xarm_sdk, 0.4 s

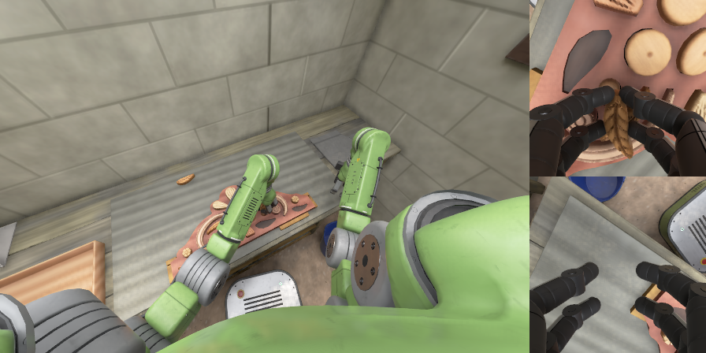R 395 -389 120, 0 1 -100, -77 64 0, 33, tips 19 -24 147, 18 24 146, -18 24 146, -18 -25 147. L 398 -72 82, 0 1 -100, 70 71 1, 3, tips 19 8 146, 18 -11 146, -18 -17 147, -18 16 146. Base. Camera 102 -16 738, 55 -12 -83, -21 -98 0
right.set_servo_cartesian([394.9, -389.1, 119.8, 179.8, 0.4, -129.8])
right.set_gripper_position(221)
right.move_thumb(18.7, -24.3, 146.9)
right.move_index(18.4, 24.4, 146.1)
right.move_middle(-18.4, 24.0, 146.3)
right.move_ring(-18.4, -25.1, 146.9)
left.set_servo_cartesian([398.0, -72.1, 82.0, 179.5, -0.5, 135.3])
left.set_gripper_position(19)
left.move_thumb(18.8, 8.2, 145.9)
left.move_index(18.4, -10.6, 145.6)
left.move_middle(-18.4, -16.9, 146.6)
left.move_ring(-18.4, 16.2, 146.2)
base.move(0.0, 0.0, 0.0)

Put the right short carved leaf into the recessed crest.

right.set_servo_cartesian([361.4, -444.5, 119.6, 180.0, 0.0, -139.7])
right.set_gripper_position(222)
right.move_thumb(18.7, -23.8, 146.8)
right.move_index(18.4, 24.5, 146.1)
right.move_middle(-18.4, 24.4, 146.3)
right.move_ring(-18.4, -25.7, 146.8)
left.set_servo_cartesian([381.3, -178.6, 77.3, 179.8, -0.3, 101.8])
left.set_gripper_position(0)
left.move_thumb(18.6, -0.4, 142.1)
left.move_index(18.4, 3.2, 139.7)
left.move_middle(-18.4, 1.0, 139.6)
left.move_ring(-18.4, -0.7, 139.3)
